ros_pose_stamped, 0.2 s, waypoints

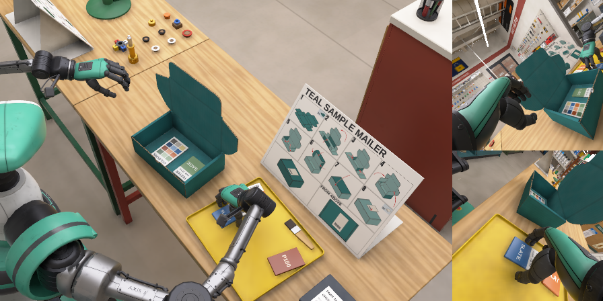R 521 -276 838, 0 2 -100, 19 98 2, 70, tips 15 4 125, 24 89 125, 7 89 125, -10 40 66, -22 39 60. L 490 174 1035, 44 -35 -82, -64 52 -57, 37, tips 15 -21 124, 21 -73 125, 4 -73 125, -12 -73 121, -27 -75 109. Base. Camera 20 -780 2048, 43 44 -79, 72 -69 0
right_pose: {position: {x: 0.5214, y: -0.2761, z: 0.8385}, orientation: {x: -0.094, y: -0.996, z: -0.009, w: 0.002}}
right_gripper: {position: 0.0696}
right_thumb: {thumb_x: 0.0146, thumb_y: 0.0041, thumb_z: 0.1245}
right_index: {index_x: 0.0240, index_y: 0.0887, index_z: 0.1253}
right_middle: {middle_x: 0.0066, middle_y: 0.0888, middle_z: 0.1253}
right_ring: {ring_x: -0.0100, ring_y: 0.0404, ring_z: 0.0662}
right_little: {little_x: -0.0215, little_y: 0.0388, little_z: 0.0597}
left_pose: {position: {x: 0.4899, y: 0.1740, z: 1.0354}, orientation: {x: -0.409, y: 0.863, z: -0.268, w: 0.130}}
left_gripper: {position: 0.0369}
left_thumb: {thumb_x: 0.0149, thumb_y: -0.0209, thumb_z: 0.1244}
left_index: {index_x: 0.0208, index_y: -0.0727, index_z: 0.1254}
left_middle: {middle_x: 0.0039, middle_y: -0.0729, middle_z: 0.1253}
left_ring: {ring_x: -0.0123, ring_y: -0.0731, ring_z: 0.1214}
left_little: {little_x: -0.0272, little_y: -0.0749, little_z: 0.1092}
base: {forward: 0.0000, left: 0.0000, turn_left: 0.000}

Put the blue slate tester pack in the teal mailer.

right_pose: {position: {x: 0.5210, y: -0.2771, z: 0.8345}, orientation: {x: -0.094, y: -0.996, z: -0.011, w: 0.004}}
right_gripper: {position: 0.0636}
right_thumb: {thumb_x: 0.0151, thumb_y: 0.0091, thumb_z: 0.1245}
right_index: {index_x: 0.0240, index_y: 0.0827, index_z: 0.1253}
right_middle: {middle_x: 0.0066, middle_y: 0.0833, middle_z: 0.1253}
right_ring: {ring_x: -0.0101, ring_y: 0.0403, ring_z: 0.0658}
right_little: {little_x: -0.0213, little_y: 0.0388, little_z: 0.0598}
left_pose: {position: {x: 0.4905, y: 0.1735, z: 1.0352}, orientation: {x: -0.409, y: 0.863, z: -0.267, w: 0.130}}
left_gripper: {position: 0.0374}
left_thumb: {thumb_x: 0.0145, thumb_y: -0.0209, thumb_z: 0.1244}
left_index: {index_x: 0.0214, index_y: -0.0734, index_z: 0.1254}
left_middle: {middle_x: 0.0039, middle_y: -0.0731, middle_z: 0.1251}
left_ring: {ring_x: -0.0122, ring_y: -0.0726, ring_z: 0.1214}
left_little: {little_x: -0.0273, little_y: -0.0745, little_z: 0.1092}
